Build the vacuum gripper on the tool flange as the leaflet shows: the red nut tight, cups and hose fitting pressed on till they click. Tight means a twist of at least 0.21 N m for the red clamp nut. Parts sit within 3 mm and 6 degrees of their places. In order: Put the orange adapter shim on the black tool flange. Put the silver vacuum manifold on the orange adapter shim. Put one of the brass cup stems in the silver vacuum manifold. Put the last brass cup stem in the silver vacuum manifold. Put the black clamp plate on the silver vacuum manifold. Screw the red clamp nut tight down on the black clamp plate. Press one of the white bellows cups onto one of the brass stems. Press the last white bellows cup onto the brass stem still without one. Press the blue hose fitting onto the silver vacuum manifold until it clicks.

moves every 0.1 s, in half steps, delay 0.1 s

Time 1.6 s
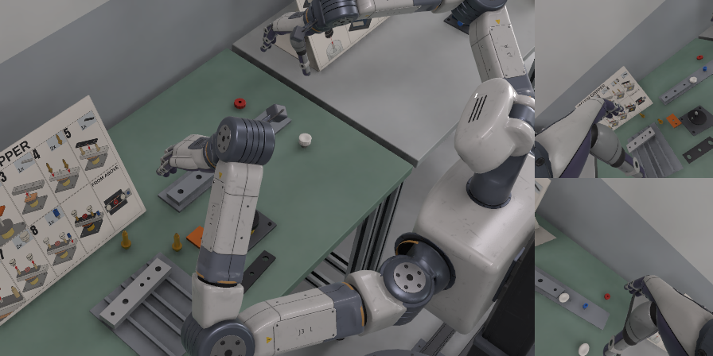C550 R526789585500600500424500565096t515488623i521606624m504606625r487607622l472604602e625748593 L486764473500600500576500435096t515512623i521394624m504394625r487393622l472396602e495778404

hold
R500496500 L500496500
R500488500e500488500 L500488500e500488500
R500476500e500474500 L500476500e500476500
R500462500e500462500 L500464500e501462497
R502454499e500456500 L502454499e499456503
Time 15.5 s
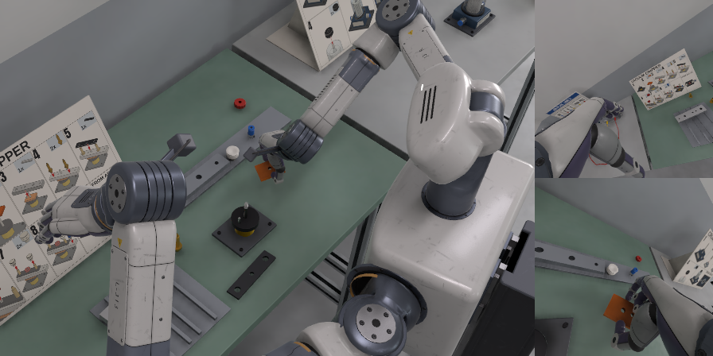C550 R521841548500600499466501594024t517519607i517573607m506545563r490543556l478541551e583748569 L454719408500600500587500451096t515512623i521394624m504394625r487393622l472396602e477733342

Rm500500502r500499502l501500502
Rm500500503r500499503l501499503
R500494500499500503500m500499503
R500486500498500505500
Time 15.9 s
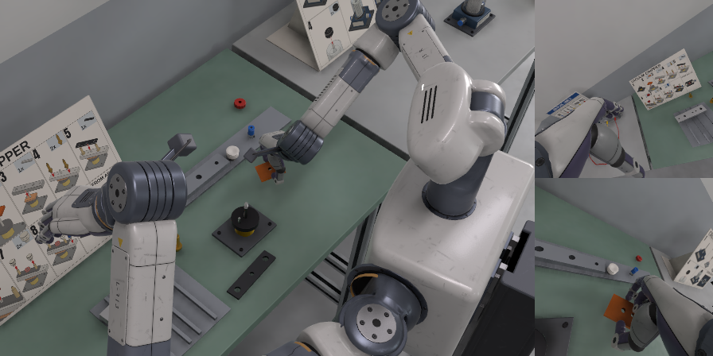C550 R521842548500600499466501594024t516519607i517573607m506544565r490542558l479541552e583748569 L454719408500600500587500451096t515512623i521394624m504394625r487393622l472396602e477733342

R503480501496500513500
R503480501490498525500
R504492500487498531500
R504514500488498529500t500502499r500499501l500500501e560530503
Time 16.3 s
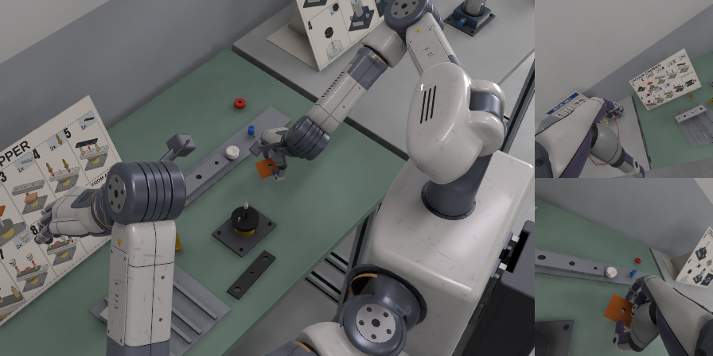C550 R521838548491599496465501594024t516519607i517573607m506544567r490542559l479540554e590747571 L454719408500600500587500451096t515512623i521394624m504394625r487393622l472396602e477733342

R503524501492500520500m500500501e543536500
R501516502e520522499
R498506501e504506500
hold
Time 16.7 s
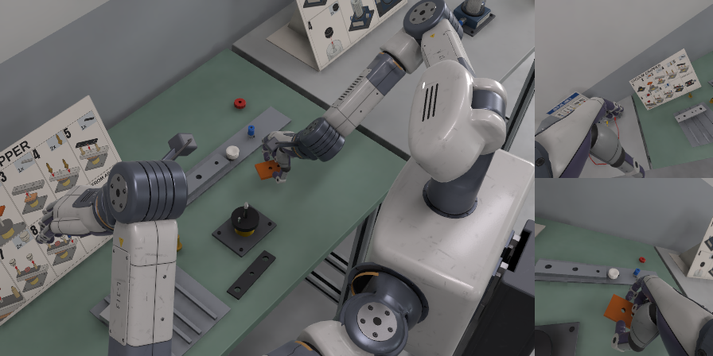C550 R521841548477597490465501593024t516519607i516573607m506544568r490541560l478540555e599753571 L454719408500600500587500451096t515512623i521394624m504394625r487393622l472396602e477733341

hold
R501488497500508500500
R501478493500520500500
R494472483500536500500
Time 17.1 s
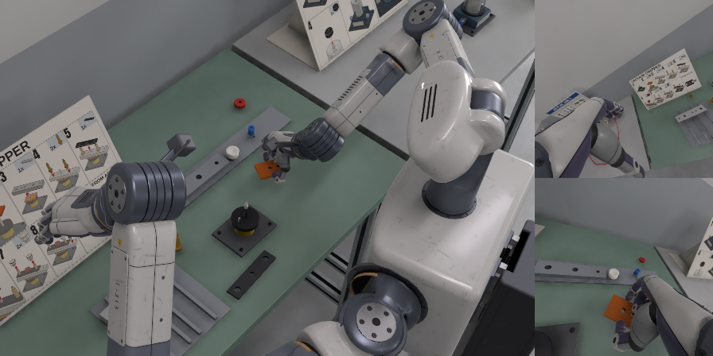C550 R521840548476597491466501594024t516519607i516573607m506544568r490541560l478540555e598752571 L454719408500600500587500451096t515512623i521394624m504394625r487393622l472396602e477733341

R491476473500548500500
R489480470500556500500
R489484470502558499500i501496499m500500499r500500499
R488486472502558499500t500503499m500501498l500501499
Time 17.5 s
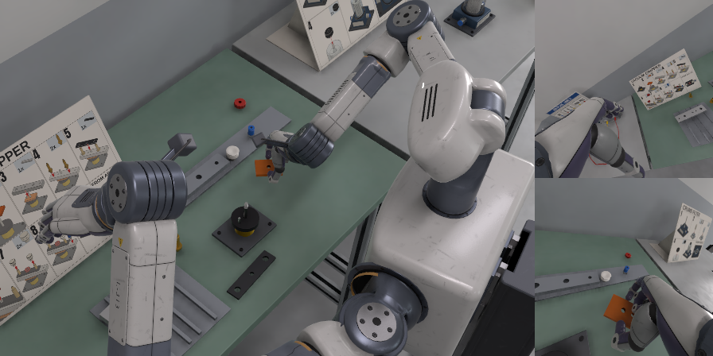C550 R520836544474597497491501600024t516519607i516573607m506544568r490541560l478540555e588754570 L454719408500600500587500451096t515512623i521394624m504394625r487393622l472396602e477733342

R489488474502556499500t500504499i501495498r500501498l500501498e424520474
R491490473500556500500m500501497r500501498e423502472
R489490474500558500500t500505499i500494498r500501498l500501498e422488471
R490490476500556500500m500500497r499501498e428482470
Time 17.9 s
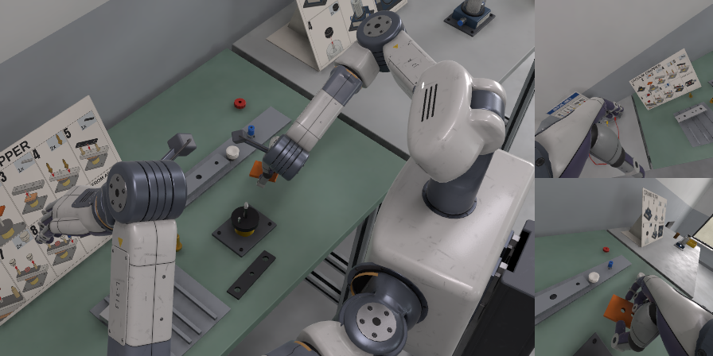C550 R518833539475597508531500595024t516519607i517573607m506544566r490542559l478541553e572758565 L454719408500600500587500451096t515512623i521394624m504394625r487393622l472396602e477733342

R488490477502556499500i501494498e429476467
R490492476502556499500r500501498l500500499e437470469
R489490479499556498500e443468468
R489492479499556498500e450472469
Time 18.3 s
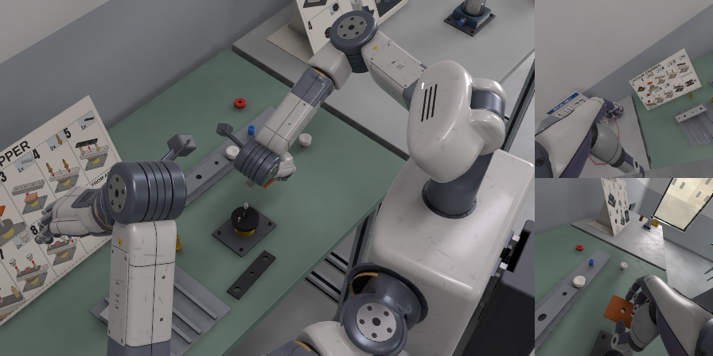C550 R515831534481596519570500572024t516519607i517573607m506545563r490543557l478542552e558753559 L454719408500600500587500451096t515512623i521394624m504394625r487393622l472396602e477733341

R489492479500558500500e455474469
R490492476500556500500e460472471
R488492477500556500500e470480477
R489492479500556500500e480498483
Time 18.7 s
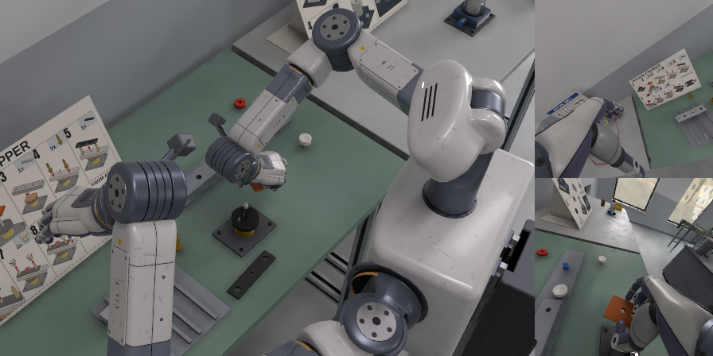C550 R513829530490596525592500539024t516519607i517573607m506545563r490543556l478542551e549747552 L454719408500600500587500451096t515512623i521394624m504394625r487393622l472396602e477733341

R489492479500558500500e487510489
R488492477499556498500
R488494477499556498500
R487494475500556500500
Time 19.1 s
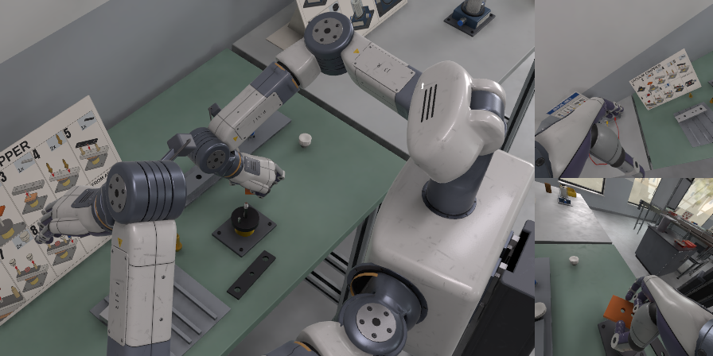C550 R512827525501596527600499499024t516519607i517573607m506545563r490543556l478542551e545748549 L454719408500600500587500451096t515512623i521394624m504394625r487393622l472396602e477733342

R487494475500556500500t501505499
R487494471500556500500
R487498471500554500500
R488510472500550500500t500504499i500496499l501500500
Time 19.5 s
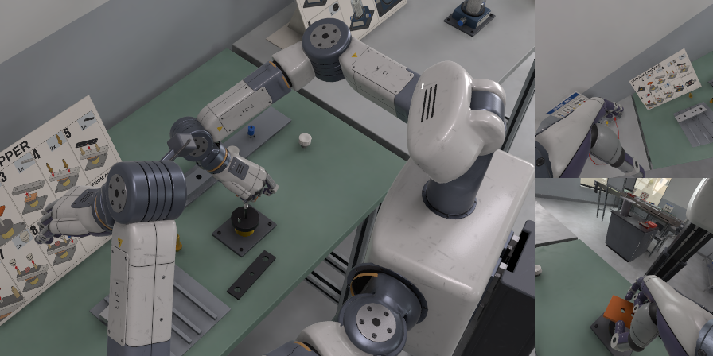C550 R510826521511596526594499465024t516519607i517573607m506545563r490543556l478542551e544751548 L454719408500600500587500451096t515512623i521394624m504394625r487393622l472396602e477733342

R489518479500542500500t500502499i500497499m500500501r500499501l501500501
R495516489500524500500i500498499m500500503r500499502l501499502
Rr500499503
R500500500m500500503l500499502
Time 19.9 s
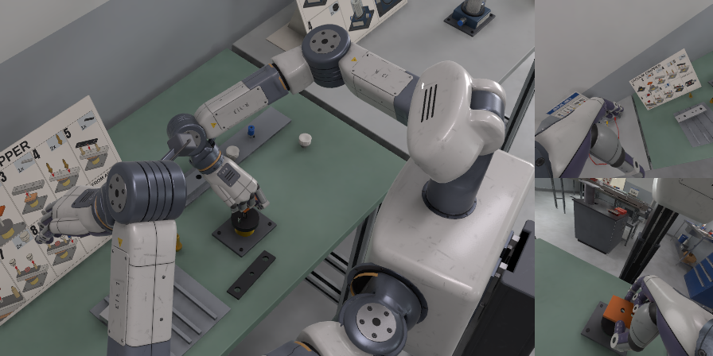C550 R507829515519596521577499436025t517519607i517573607m506544564r490543557l478541552e545755548 L454719408500600500587500451096t515512623i521394624m504394625r487393622l472396602e477733342

R500500500498500501500r500499502
hold
R499500498504500498500
R499498498512498492500
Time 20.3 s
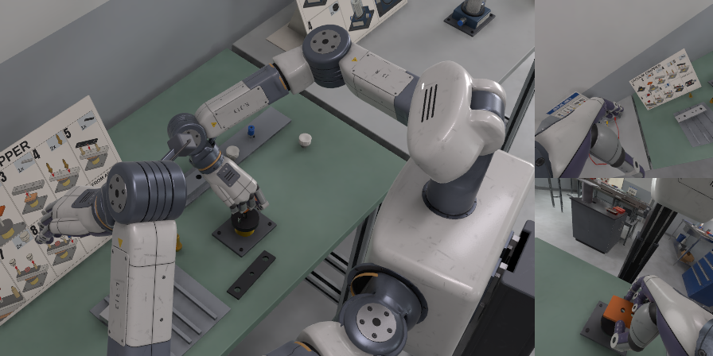C550 R507829515519596520576499435025t517519607i517573607m506544567r490542559l478540554e545755548 L454719408500600500587500451096t515512623i521394624m504394625r487393622l472396602e477733342

R498498496516496487500
R497500495518496486500
R498502496515498490500
R499504498509498495500
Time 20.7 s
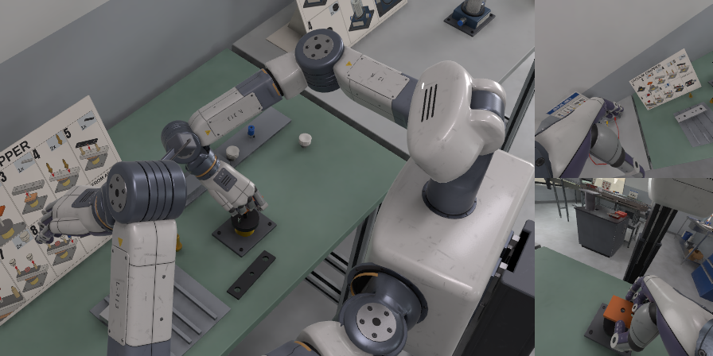C550 R507828515525592529577499437025t517519607i517573607m506544567r490541560l478540554e541755544 L454719408500600500587500451096t515512623i521394624m504394625r487393622l472396602e477733342

R501510502
R501520502
R500528500
R499528498
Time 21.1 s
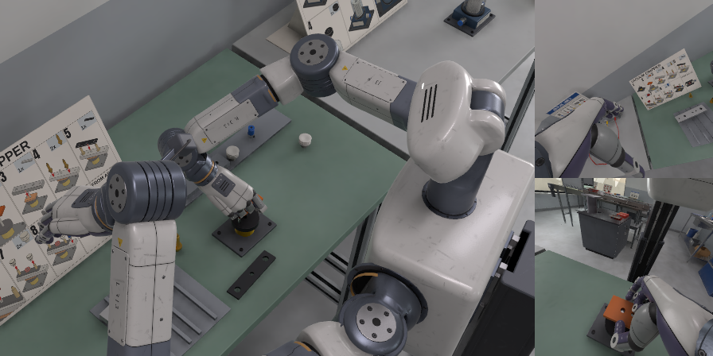C550 R507831515527590533578500437025t517519607i517573607m506544567r490541560l478540554e539756542 L454719408500600500587500451096t515512623i521394624m504394625r487393622l472396602e477733342

R499522498
R500510500
hold
hold
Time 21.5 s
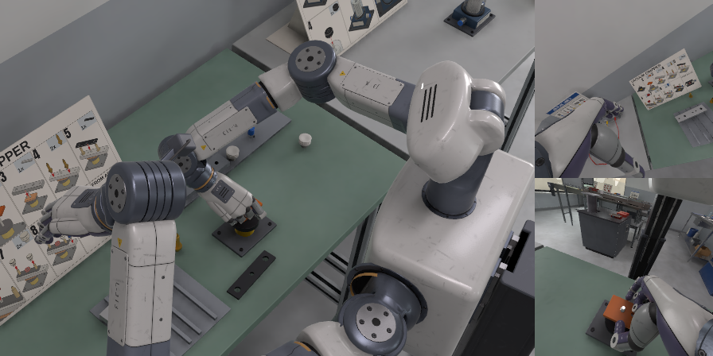C550 R507835515527590533578500437025t517519607i517573607m506544567r490541560l478540554e539759541 L454719408500600500587500451096t515512623i521394624m504394625r487393622l472396602e477733342

R500500500
R500502500
R500508500
R500516500500502500500
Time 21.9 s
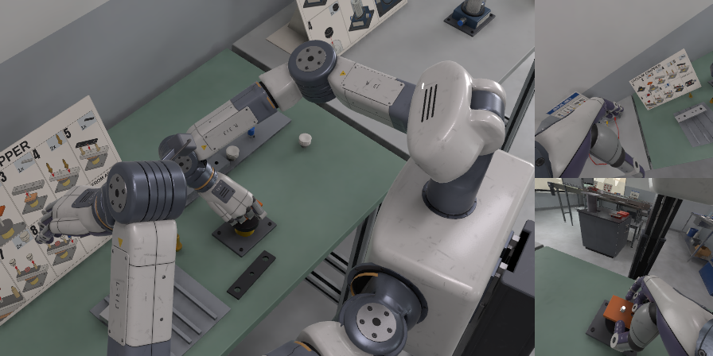C550 R507835515527591533578500437025t517519607i517573607m506544567r490541560l478540554e539759541 L454719408500600500587500451096t515512623i521394624m504394625r487393622l472396602e477733342

R500524500
R498528501
R498530501
R500528500
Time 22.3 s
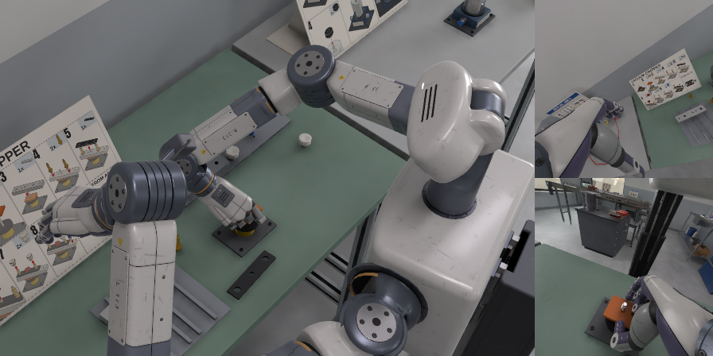C550 R507839515527590533577500437025t517519607i517573607m506544567r490541560l478540554e538761540 L454719408500600500587500451096t515512623i521394624m504394625r487393622l472396602e477733342

R500518500
hold
hold
Rt499501500m500500501l501500501
Ri500499500l500500501
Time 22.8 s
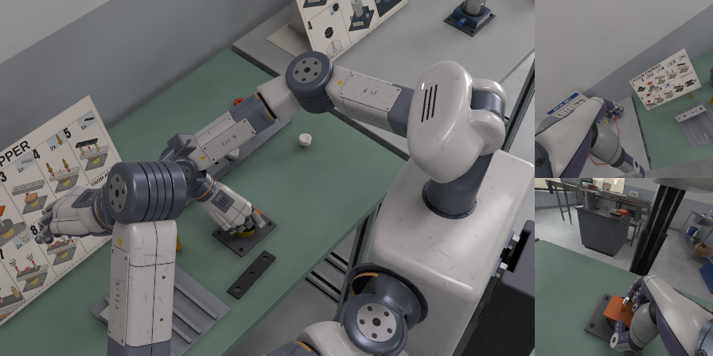C550 R507843515527590533577500437025t517519607i517573607m506544567r490541560l479540554e538764539 L454719408500600500587500451096t515512623i521394624m504394625r487393622l472396602e477733342

Rt500499500i500501500m500500499l500500499
Rt499497500i499504500m500500499l500500499
Rt498495501i499505502
Rt499495502m500499503r500500502l500500502
Rt500497501m500499505l501498503
Ri500501500m500500506l501498503
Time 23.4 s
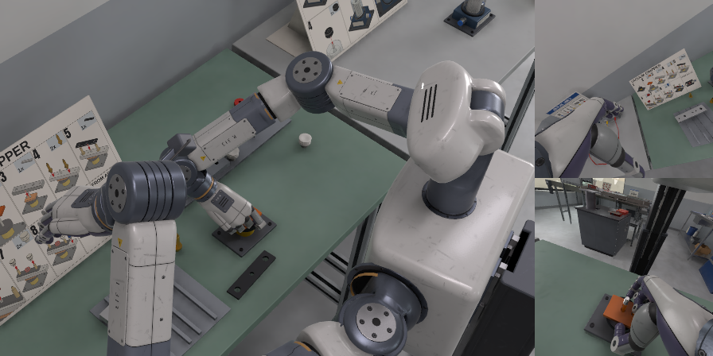C550 R507843515527591533577500437031t515515608i516578608m506544567r490541560l478540554e538764539 L454719408500600500587500451096t515512623i521394624m504394625r487393622l472396602e477733342

Ri500501500m500500505r500500502l501499503
Rt500501500
Rr500500502l500500502
Rr500500502
R500498500m500500501l500500501
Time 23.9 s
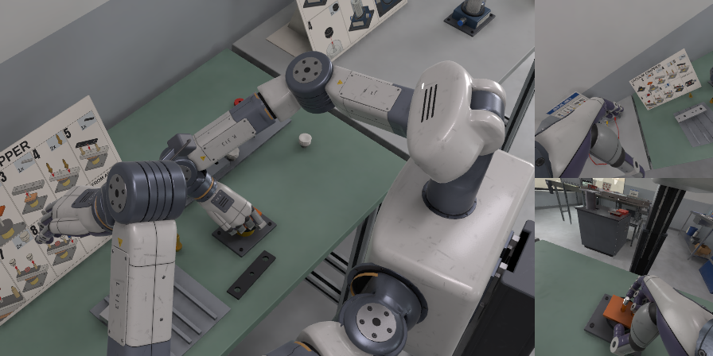C550 R507843515527591533577500437032t516514608i516579609m506543573r490541563l479539558e538764539 L454719408500600500587500451096t515512623i521394624m504394625r487393622l472396602e477733342

R500484500
R500466500m500500501r500499501
R500448500l500500501
R500436500
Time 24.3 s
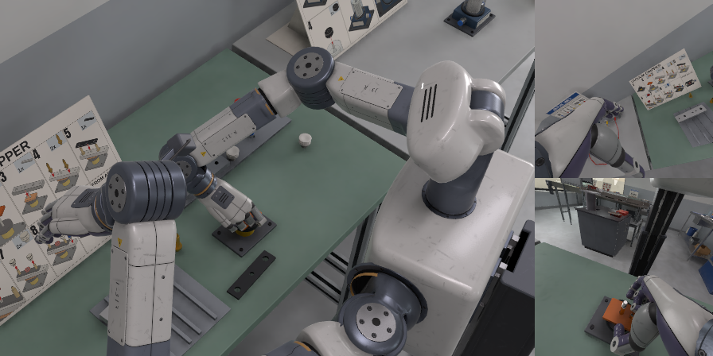C550 R507839515527591533577500437032t516515608i516579609m506543574r490541565l479539559e538762540 L454719408500600500587500451096t515512623i521394624m504394625r487393622l472396602e477733342

R501430502r500500501
R500434500
R500458500
R500484500
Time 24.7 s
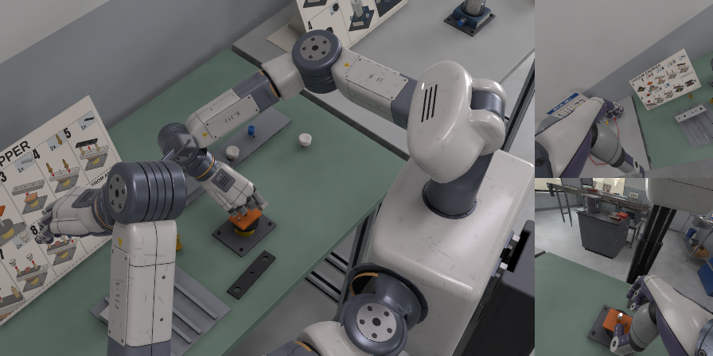C550 R507825515526591533578500437032t516515608i516579609m506543575r490540566l479539560e540754543 L454719408500600500587500451096t515512623i521394624m504394625r487393622l472396602e477733342

hold
hold
Rt500499501i500501502
Rt501495507i501507509m499501511
Rt502487513i502517515m499514534
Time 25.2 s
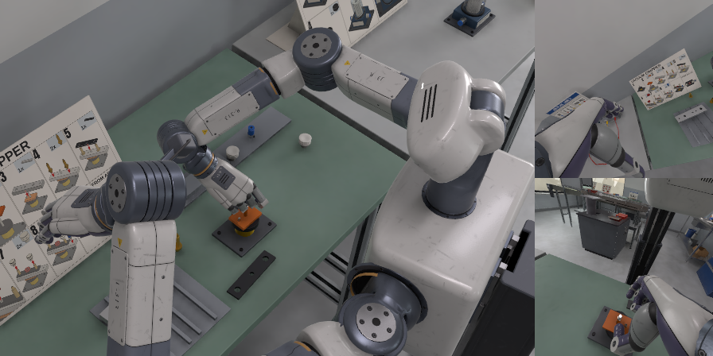C550 R507824515527591533577500437032t516515608i516579609m506543575r490540566l479539560e540753544 L454719408500600500587500451096t515512623i521394624m504394625r487393622l472396602e477733342

Rt499479514i506522513m499537547
Rt498480508i506515507m501558538
Rt499487502i505508501m501545518
Rt499494499i503503499m501527502
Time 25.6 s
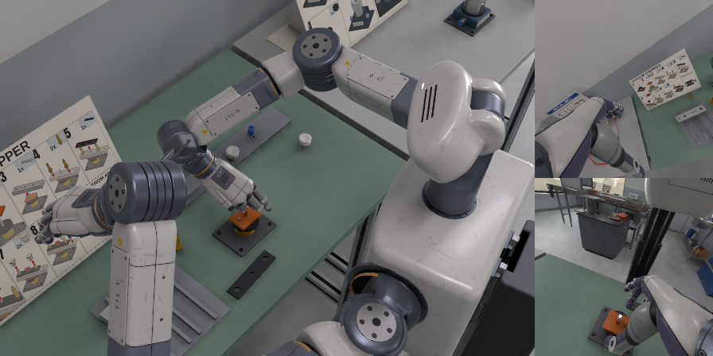C550 R507824515527591533577500437080t516494624i521603625m505576622r490540566l479539560e540753544 L454719408500600500587500451096t515512623i521394624m504394625r487393622l472396602e477733342

Rt500497499i502502499m501512499
hold
Rt500499500
hold
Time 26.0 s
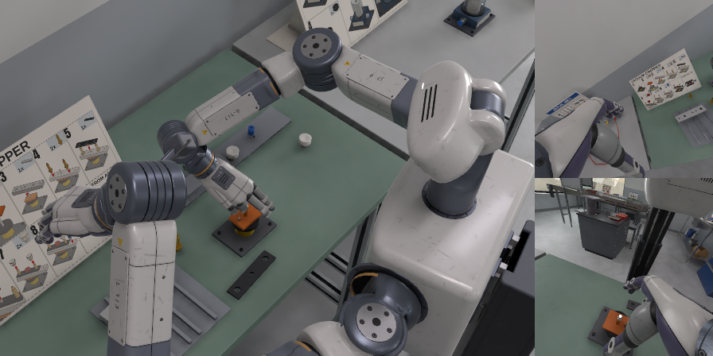C550 R507824515527591533577500437096t515488623i524605624m507605625r490540566l479539560e540753544 L454719408500600500587500451096t515512623i521394624m504394625r487393622l472396602e477733342

hold
hold
R497502495e498494496
R495504487497504504500e493494495
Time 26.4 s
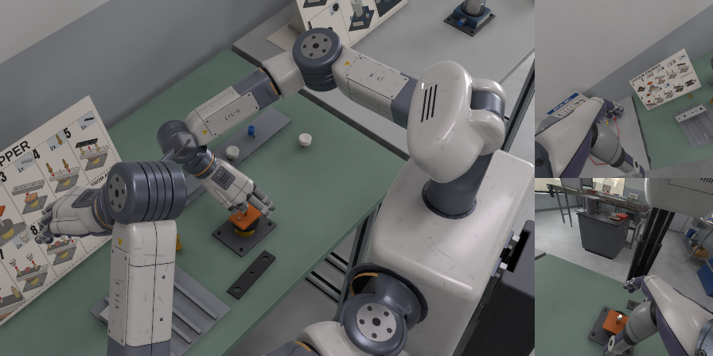C550 R507824515527591533577500437096t515488623i524606624m507606625r490540566l479539560e540753544 L454719408500600500587500451096t515512623i521394624m504394625r487393622l472396602e477733342

R492508475492506506500e499498498
R488512463487510509500e499500498
R483516455486512512500e498504496
R478518444482516514500e495506494
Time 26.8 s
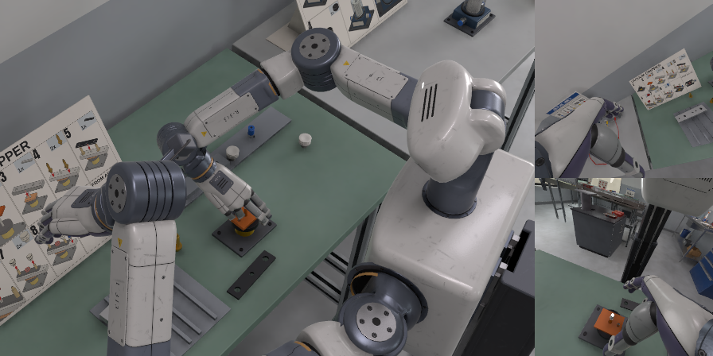C550 R506826511525592529576500435096t515488623i524606624m507606625r490540566l479539560e539752543 L454719408500600500587500451096t515512623i521394624m504394625r487393622l472396602e477733341

R474518432479520515500e498508496
R468514424477524516500e497506495
R463510415474528520500e498508496
R456506406472532519500e496508493
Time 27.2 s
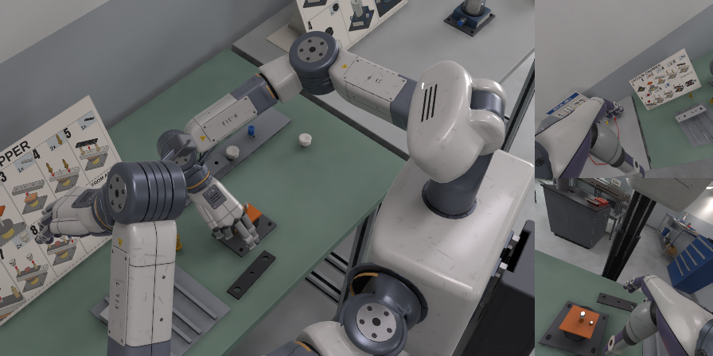C550 R500830497517598512565498424096t515488623i524606624m507606625r490540566l479539560e538754541 L454719408500600500587500451096t515512623i521394624m504394625r487393622l472396602e477733342

R450502402470536520500e496510493
R442494400467542519500e496510493
R436486398467546519500e496512493
R431478401465550516500e495514491
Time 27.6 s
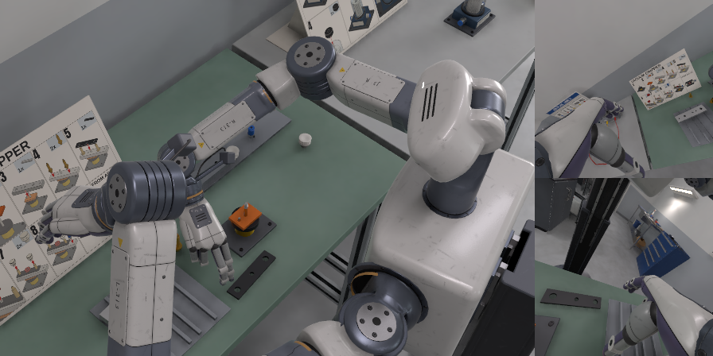C550 R489830476504599489546489412096t515488623i524606624m507606625r490540566l479539560e537756539 L454719408500600500587500451096t515512623i521394624m504394625r487393622l472396602e477733341

R425472406465554516500e493510490
R418466414466558513500e495510491
R413464428466562508500e495514489
R410460438467566506500e497516490
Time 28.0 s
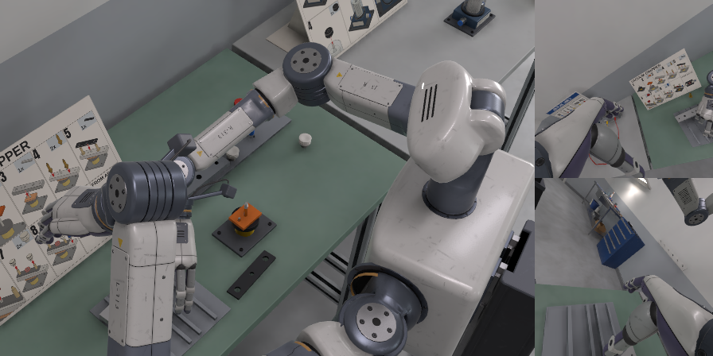C550 R476826458489595471518473405096t515488623i524606624m507606625r490540566l479539560e535757537 L454719408500600500587500451096t515512623i521394624m504394625r487393622l472396602e477733342

R409462455468568503500e497514490
R414466468470568499500e496516488
R416474485472570494500e495518487
R421480500473572491500
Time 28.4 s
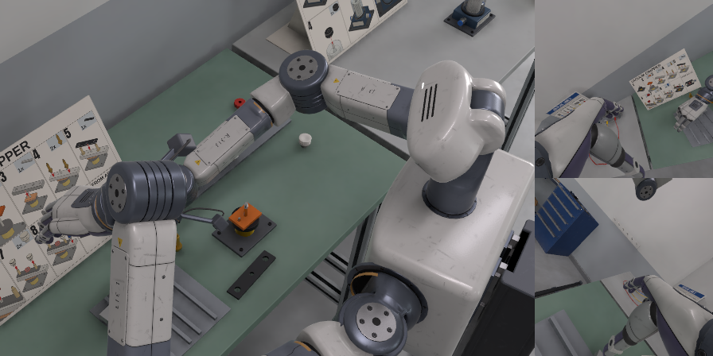C550 R454817446468586460471451418096t515488623i524606624m507606625r490541566l479539560e534760534 L454719408500600500587500451096t515512623i521394624m504394625r487393622l472396602e477733342

R429490514476572488500
R441500526481570485500e495516487
R452510534484570481500e494516485
R465520541486568478500e498518488
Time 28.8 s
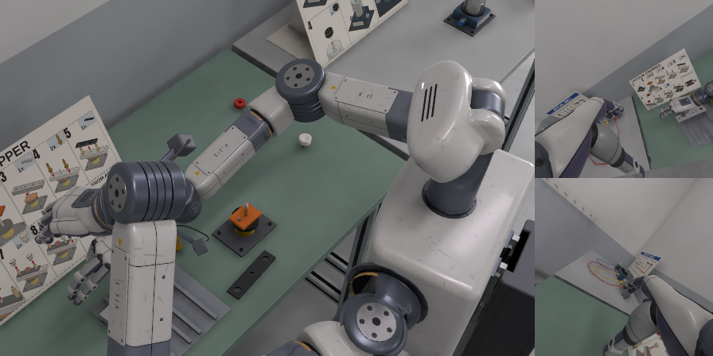C550 R439815448457583464433444451096t515488623i524606624m507606625r490541566l479539560e532763531 L454719408500600500587500451096t515512623i521394624m504394625r487393622l472396602e477733342

R477526543488566477500e494516483
R489530544492562475500e494512483
R498530544495560473500e493510481
R508528541497556472500
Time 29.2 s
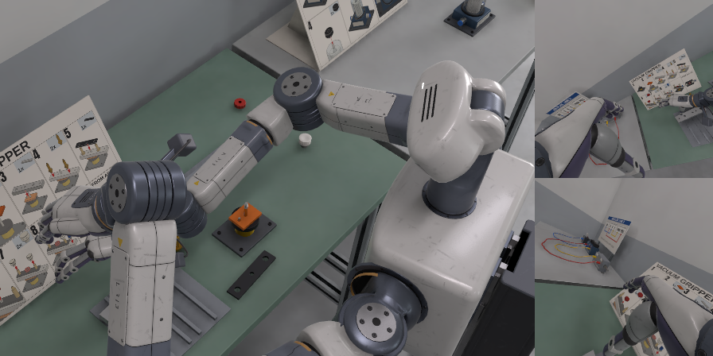C550 R434820457457587477411454492096t515488623i524606624m507606625r490540566l479539560e531766528 L454719408500600500587500451096t515512623i521394624m504394625r487393622l472396602e477733342

R517526536499552471500
R525522530501546472500
R529520526503542471500
R534518518503538471500
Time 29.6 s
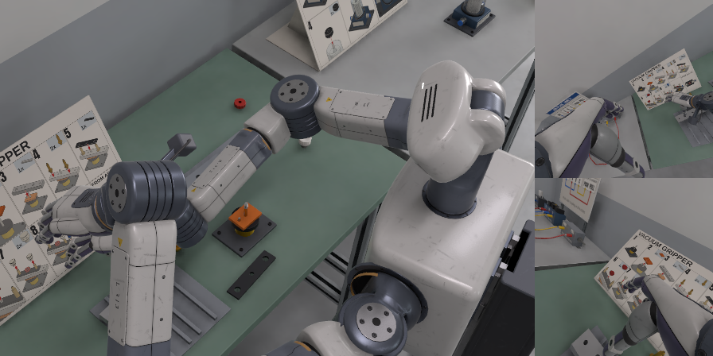C550 R437825465469594489407473526096t515488623i524606624m507606625r490540566l479539560e530767525 L454719408500600500587500451096t515512623i521394624m504394625r487393622l472396602e477733342

R535516516504534473500
R538512512503528476500
R536510509504524478500
R533508508502520479500
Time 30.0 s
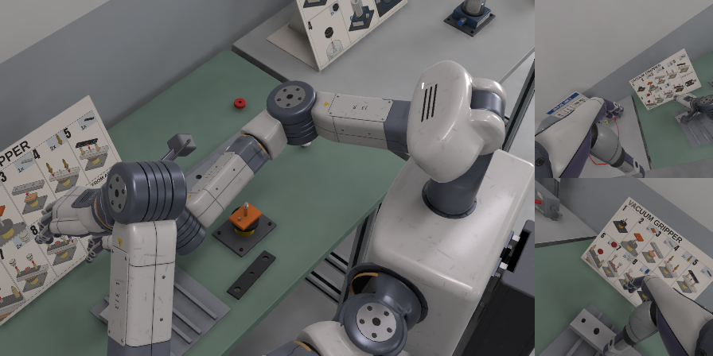C550 R445829469485599496413489548096t515488623i524606624m507606625r490540566l479539560e528768521 L454719408500600500587500451096t515512623i521394624m504394625r487393622l472396602e477733342

R527506504502516483500
R524504503503512487500
R518504500503508489500
R510502502
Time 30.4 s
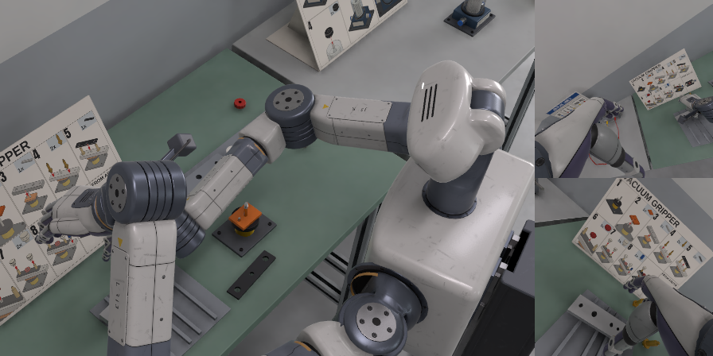C550 R451830470496600499418497557096t515488623i524606624m507606625r490540566l479539560e527768519 L454719408500600500587500451096t515512623i521394624m504394625r487393622l472396602e477733342

R503500501501502497500
hold
hold
Rt500504501i500494501m500494500
Rt500511501i500483501m500487500
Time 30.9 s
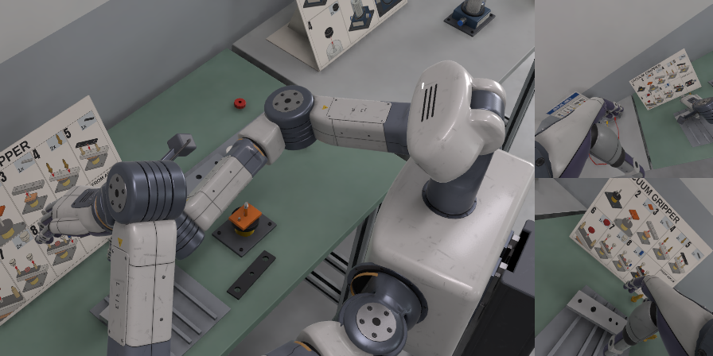C550 R453830470500600500420500560096t515488623i524606624m507606625r490540566l479539560e527768518 L454719408500600500587500451096t515512623i521394624m504394625r487393622l472396602e477733342

Ri500484501m500487500
Rt500513500i500486500m500487500
Rt500512500i500494500m500487500
Rt500512500i500494500m500495500
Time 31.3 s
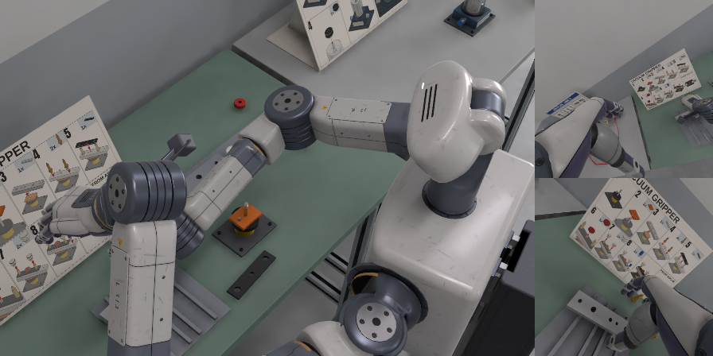C550 R453830470500600500420500559076t515500624i524588625m507592625r490540566l479539560e527768518 L454719408500600500587500451096t515512623i521394624m504394625r487393622l472396602e477733342

Rt500507500m500495500
Rt500503500m500499500
Rt500506500i500496500m500495500r500500498l500501498
Rt500501500i500499500m500499500r499500500l500501500
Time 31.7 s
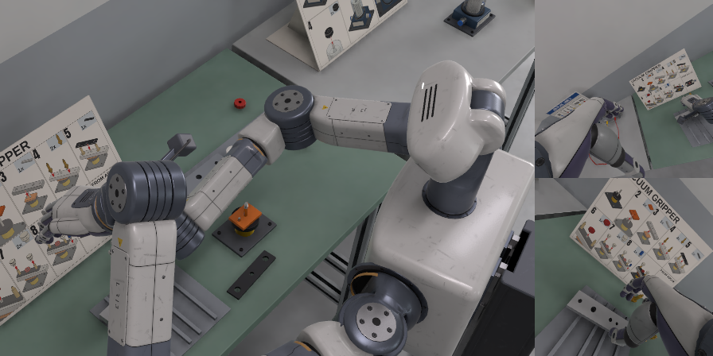C550 R453830470500600500420500559058t515510624i524583625m507585625r490540566l479539560e527768518 L454719408500600500587500451096t515512623i521394624m504394625r487393622l472396602e477733342

Rt500505500i500497500m500497500r500500499l500500499
Rt500498500i500501500m499500500r500500501l501500501
R500502500
R500522500i500502500m500501500e504520494
R500546500e512546489
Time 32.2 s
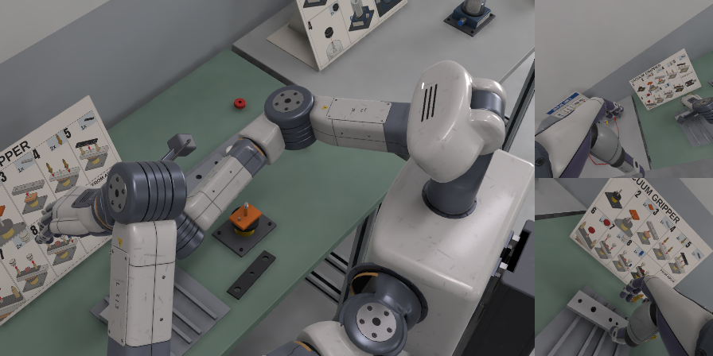C550 R453831470500600500420500559054t515512624i524581625m506582625r490541566l479539559e527768518 L454719408500600500587500451096t515512623i521394624m504394625r487393622l472396602e477733342

R502564499e518566482
R500568500500500500500e519564481
R500560500e514546484
R499546498e512534485
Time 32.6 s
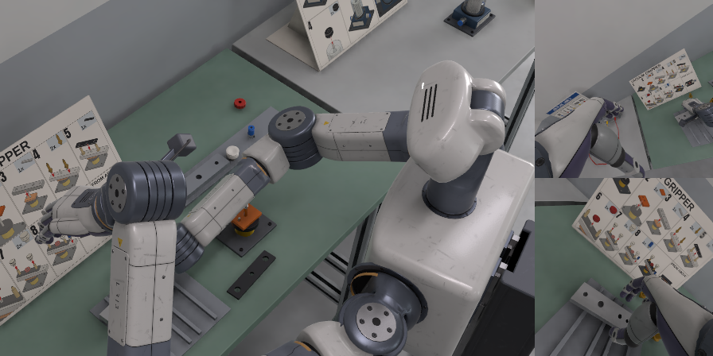C550 R453843470500600500420500559056t515512624i524582625m506582625r490541566l479539560e530779515 L454719408500600500587500451096t515512623i521394624m504394625r487393622l472396602e477733342

R502524499500500500500e509522491
hold
hold
R498500501
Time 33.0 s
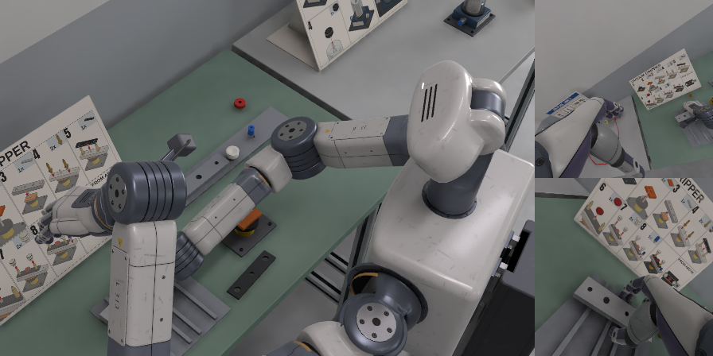C550 R453848470500600500419500559056t515512624i524582625m506582625r490541566l479539560e532784513 L454719408500600500587500451096t515512623i521394624m504394625r487393622l472396602e477733342

hold
hold
Rt500505500i500495500m500495500
hold
Rt500505500i500495500
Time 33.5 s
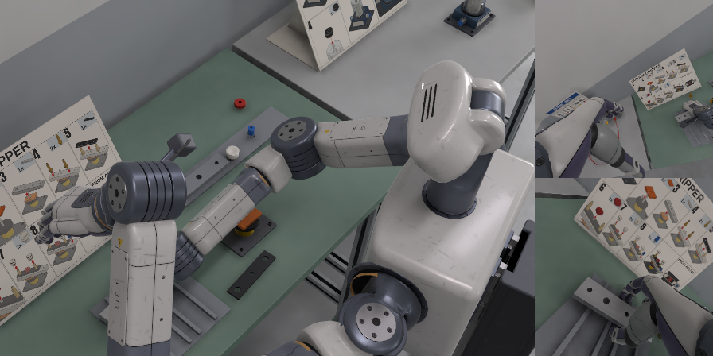C550 R453848470500600500420500559054t515512624i524581625m506582625r490541566l479539560e532784513 L454719408500600500587500451096t515512623i521394624m504394625r487393622l472396602e477733342

Rt500504500i500495500m500495500
Rt500504500i500495500m500495500
Rt500504500i500495500
Rt500504500i500496500m500495500
